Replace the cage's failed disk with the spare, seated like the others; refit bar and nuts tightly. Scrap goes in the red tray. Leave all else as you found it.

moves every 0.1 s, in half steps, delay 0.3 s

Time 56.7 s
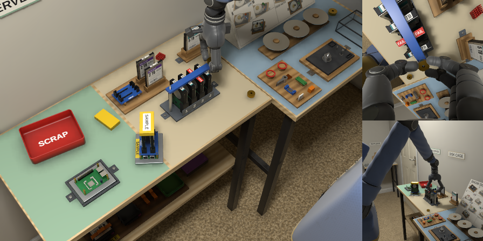C552 R533760507500600500483500599016t500479658i515518660m485518660e632615489

R498498496500606500500t500499499
R498498496500606500500e506530544
R500498498502606500500t500501500i500501500m500502500
R500498498502608500500t500500501
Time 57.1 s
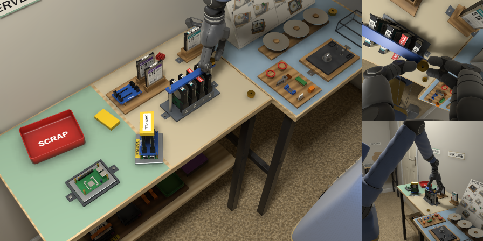C552 R532760508500600499554500584023t500475658i515521660m485521660e635621501

R500498498500606500500e504532542
R500500498500606500500i500501500
R498498498500606500500
R498498498500602500500e501532536
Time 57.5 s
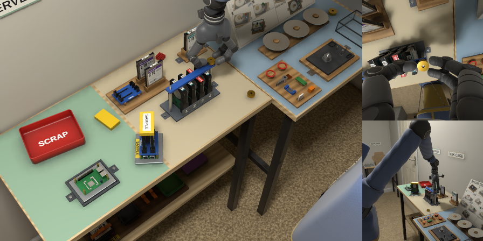C552 R532760508500600500598500522024t500475658i515522660m485522660e637627509

R500498500500602500500
R502498498500602500500
R500498498500602500500e499532530
R500498498500600500500
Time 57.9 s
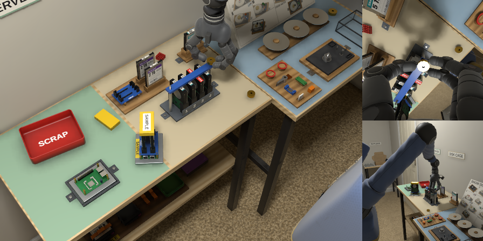C552 R532760508500600500585500448025t500475658i515523660m485523660e638633517

R500498496500600500500
R502500498500602500500e496530526
R502498498500600500500
R502498496500602500500
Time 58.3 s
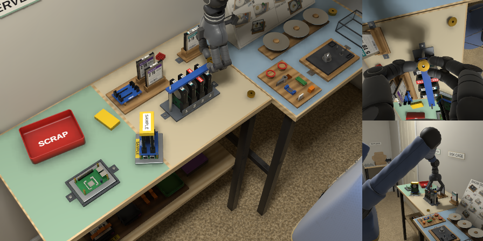C552 R532760508500600500527500404025t500475658i515523660m485523660e638640523

R502498496500602500500e496532522
R500498496500602500500
R500498496500602500500
R500498496500602500500e494530521
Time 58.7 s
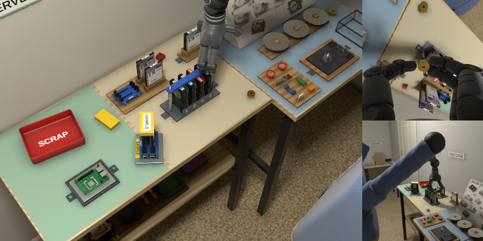C552 R533760508500600500454500411025t500475658i515523660m485523660e639646528

R500498498500600500500
R500498496500600500500e496526516
R502498496500598500500
R500498496500598500500t500502500i500499500m500499500e495524515
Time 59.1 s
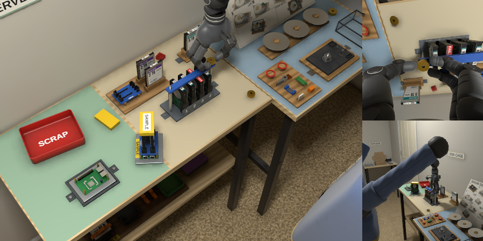C552 R533760508500600500406500466025t500475658i515523660m485523660e638652533

R500498496500598500500t500505500i500495500m500496500
R500498496500598500500t500505500
R498498496500578500500t500504500i500495500m500496500e495522511
R498498496500542500500t500500499i500499500m500499500
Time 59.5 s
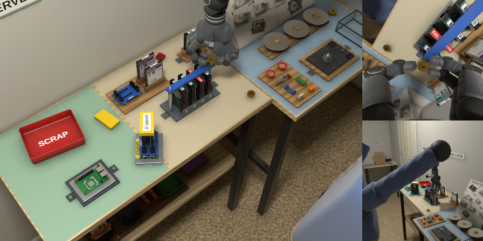C552 R533760508500600500407500537021t500477658i515522660m485521660e637656535

Rt500509494i500493496m500493496
Rt500519488i500486492m500486492
R500498498t500519488i500485491m500486492
R498496498500482500500i500487493e501476486
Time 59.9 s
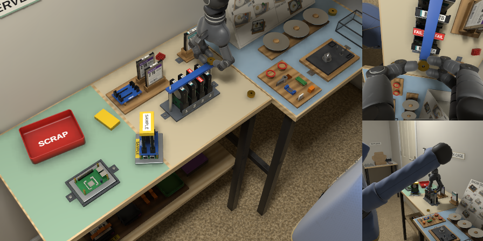C552 R533760508500600500427500568015t500480658i515518659m485518659e637659537

R498496500500446500500t500518489i500486493m500487493e503452472
R500494500502416500500t500520488i500484493m500485493
R498494500500402500500t500519489i500485493m500485494e502470480
R498496500500398500500t500517490i500486494m500487494
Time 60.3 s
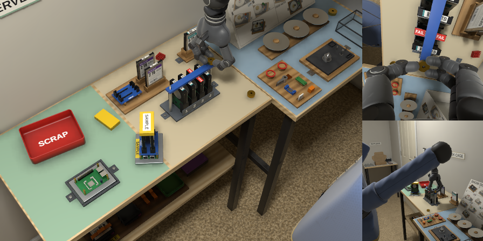C552 R533760508500600500416500555011t500482657i515516658m485516657e638654534

R498496500500396500500t500516491i500488495m500488495e500474480
R498496500500396498500t500514492i500490495m500490495
R498496498502398498500t500512494i500491496m500491496
R498498498500396500500t500511494i500492496m500493496e498474478
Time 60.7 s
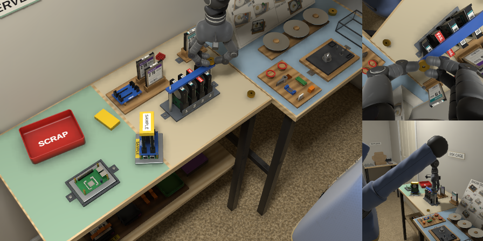C552 R533760508500600500401500486011t500482657i515516659m485516658e639648530

R498498498500398500500t500510495i500493497m500494497e499482486
R498496498500402500500t500509495i500494497
R498498498500406498500
R498498496502404500500
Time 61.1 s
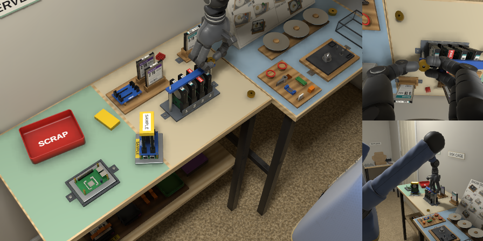C552 R533760508500600500436500423012t500481658i515516659m485516659e639643526

R498498496502402500500t500510495i500492497m500493497e496476476
R498498496500398500500
R498498496500398500500e493472471
R500498496502398500500
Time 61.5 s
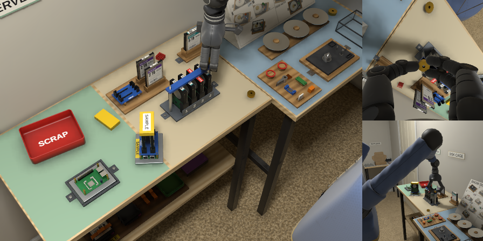C552 R532760508500600500501500400012t500481658i515516659m485516659e638638522

R500498496502398500500
R500498496500398500500e493476471
R500498496500400500500
R500498496502400500500
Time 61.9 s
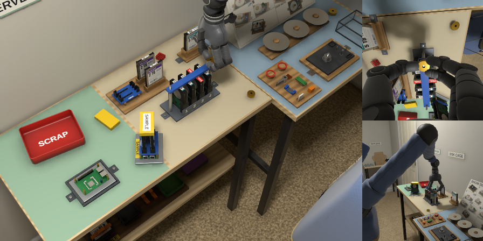C552 R532760508500600500569500428012t500481658i515516659m485516659e637632515

R500498496502396500500e493472465
R500498496500394500500
R502498496500394500500e492474463
R502498498500394500500
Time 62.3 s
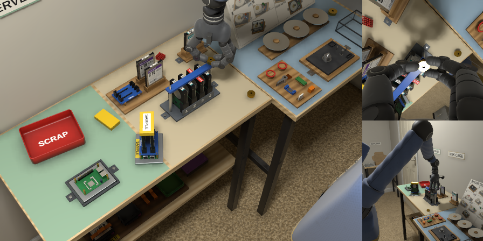C552 R532760508500600500600500494012t500481658i515516659m485516659e636626507

R502498498500392500500e490474459
R502498498500392500500
R502498498500392500500
R500498500500394500500t500508496i500494497m500494498e486480457
